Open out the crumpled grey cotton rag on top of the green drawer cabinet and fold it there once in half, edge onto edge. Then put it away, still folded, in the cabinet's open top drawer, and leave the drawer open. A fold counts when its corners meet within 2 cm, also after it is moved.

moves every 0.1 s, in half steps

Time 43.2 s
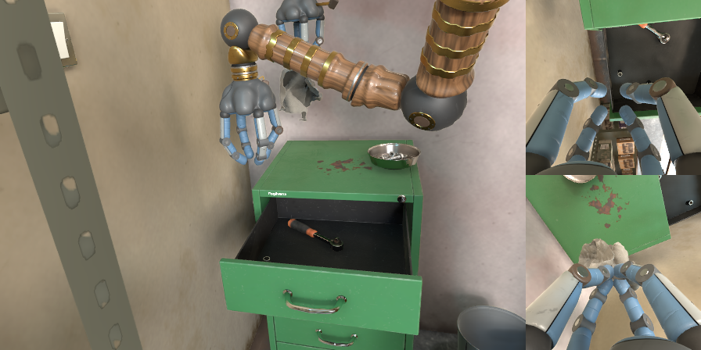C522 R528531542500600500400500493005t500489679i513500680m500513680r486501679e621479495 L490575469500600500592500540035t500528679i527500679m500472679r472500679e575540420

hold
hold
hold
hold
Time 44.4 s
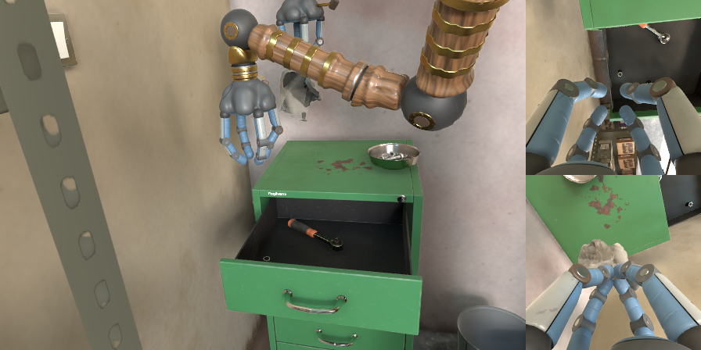C522 R529533540500600500400500491005t500489679i513500680m500513680r486501679e622481495 L490575469500600500592500540035t500528679i527500679m500472679r472500679e575540420

R521548453500486500500
R525554445500482500500
R525558442500482500500e534552497
R523558444498482499500e534546494
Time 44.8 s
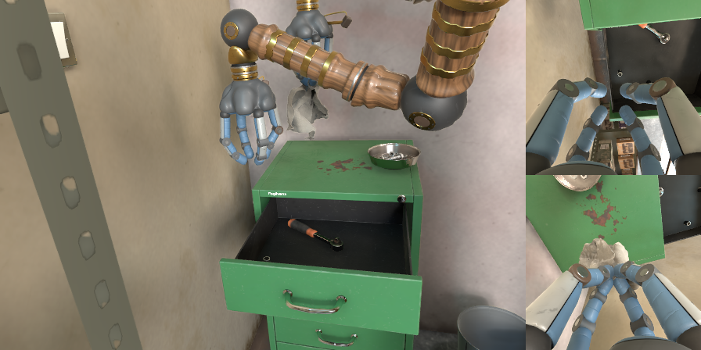C522 R533545529500600501402500478005t500489679i513500680m500513680r486501679e631493495 L490575469500600500592500540035t500528679i527500679m500472679r472500679e575540420

R523556444497482500500e528546492
R522558443497482500500
R521562447500482500500
R519564456500482500500
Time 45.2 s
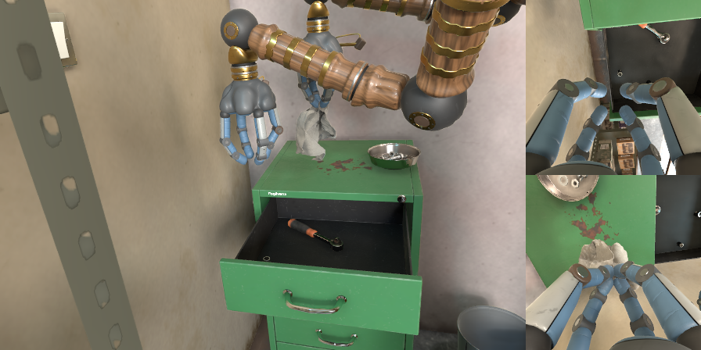C522 R538559517500600501406500465005t500489679i513500680m500513680r486501679e639505493 L490575469500600500592500540035t500528679i527500679m500472679r472500679e575540420

R508570478
R495574506
R483570527
R475560542
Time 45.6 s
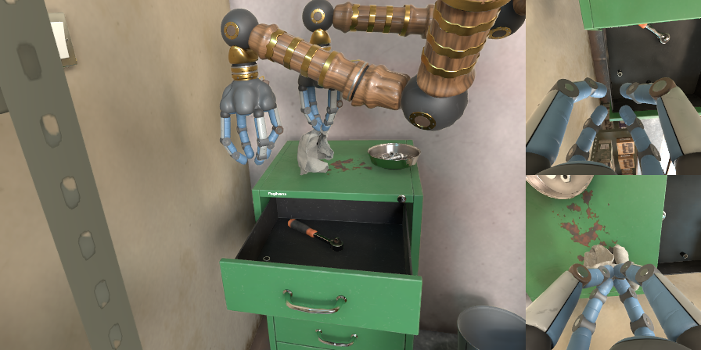C522 R538573516500600500408500461005t500489679i513500680m500513680r486501679e637510489 L490575469500600500592500540035t500528679i527500679m500472679r472500679e575540420

R471554551
R469548552e441472490
R474538546503500503500e448472491
R480530540506500505500
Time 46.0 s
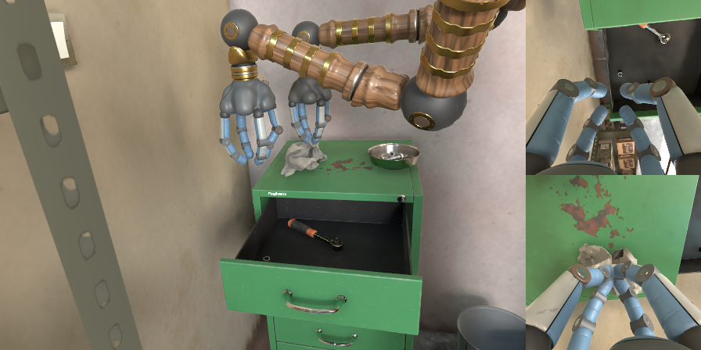C522 R531585528501600499408500461005t500489679i513500680m500513680r486501679e626506487 L490575469500600500592500540035t500528679i527500679m500472679r472500679e575540420

R482526534508500506500
R483526533508500506500
R483528533506500508500
R482526531508500509500
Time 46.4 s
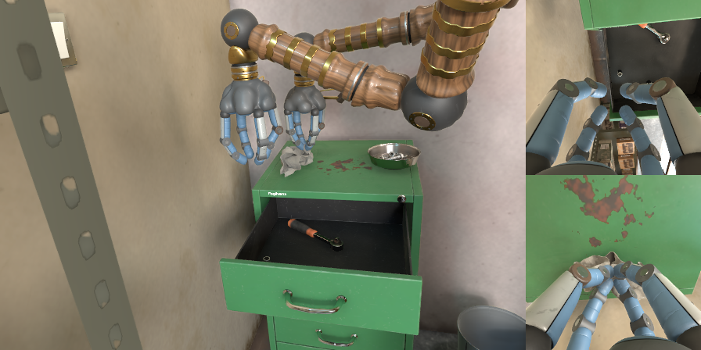C522 R526594537496600503408498460005t500489679i513500680m500513680r486501679e619504484 L490575469500600500592500540035t500528679i527500679m500472679r472500679e575541420

R485522527508500506500
R489516519506500505500
R495506509
hold
